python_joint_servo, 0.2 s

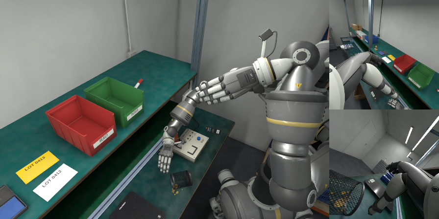R joints 73 38 -106 66 18 40 50, 611 -89 124, 21 59 -78, 27 73 63, 81, tips 13 -19 99, 18 97 99, 3 98 101, -11 98 97, -24 96 80. L joints 99 22 -28 107 55 -113 99, 531 65 705, 33 -69 -65, -90 -43 0, 81, tips 13 10 103, 18 -89 104, 3 -89 105, -11 -90 102, -24 -88 86. Torso joints 277. Camera 751 500 1006, -16 -76 -64, -98 20 1
right.servo_j([1.265, 0.666, -1.856, 1.157, 0.308, 0.691, 0.871])
right.gripper.move(0.081)
right.move_thumb(0.013, -0.019, 0.099)
right.move_index(0.018, 0.097, 0.099)
right.move_middle(0.003, 0.098, 0.101)
right.move_ring(-0.011, 0.098, 0.097)
right.move_little(-0.024, 0.096, 0.080)
left.servo_j([1.727, 0.386, -0.491, 1.872, 0.964, -1.972, 1.726])
left.gripper.move(0.081)
left.move_thumb(0.013, 0.010, 0.103)
left.move_index(0.018, -0.089, 0.104)
left.move_middle(0.003, -0.089, 0.105)
left.move_ring(-0.011, -0.090, 0.102)
left.move_little(-0.024, -0.088, 0.086)
torso.move(0.277)

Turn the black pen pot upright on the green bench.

right.servo_j([1.289, 0.623, -1.890, 1.098, 0.252, 0.836, 0.893])
right.move_middle(0.003, 0.097, 0.100)
